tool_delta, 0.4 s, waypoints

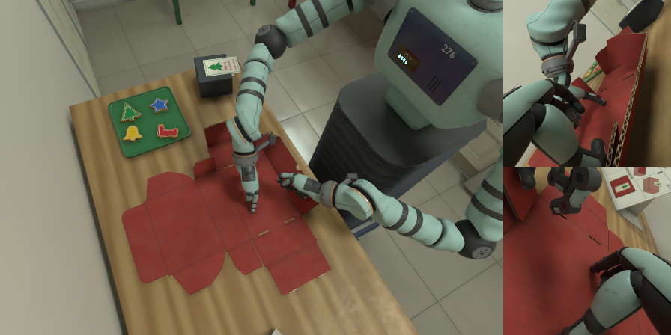R 33 749 329, 0 100 1, 12 1 -99, 62, tips 13 -12 102, 13 90 103, 5 36 62. L 132 711 329, -39 90 17, 83 43 -36, 25, tips 15 -13 90, 13 -66 91, 5 -36 62. Base. Camera 759, 4 87 48, 100 -5 0

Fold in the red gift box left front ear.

R501500510499500500485t501507502i501502499m500500500 L500499501499499499500t502500500i500500500m500500500 B500500500
